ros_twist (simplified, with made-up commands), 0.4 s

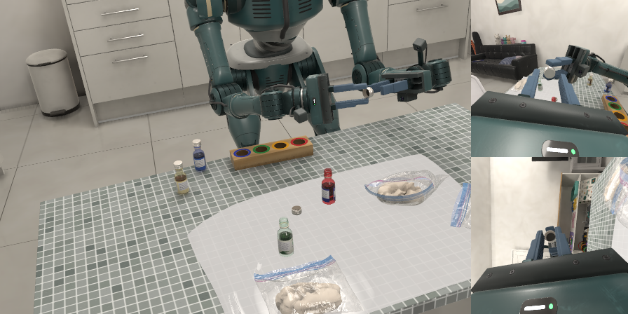R 583 59 251, 39 91 12, 27 1 -96, 23. L 569 101 249, 39 -92 10, -88 -40 -26, 39. Base. Camera 1654 -372 745, -87 10 -48, 18 98 -11

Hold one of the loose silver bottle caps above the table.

right_twist: {linear: {x: 0.000, y: 0.000, z: 0.000}, angular: {x: 0.00, y: 0.00, z: 0.00}}
right_gripper: {position: 0.000}
left_twist: {linear: {x: 0.017, y: -0.042, z: 0.003}, angular: {x: 0.00, y: 0.00, z: 0.00}}
left_gripper: {position: 0.039}
cmd_vel: {linear: {x: 0.000, y: 0.000}, angular: {z: 0.000}}
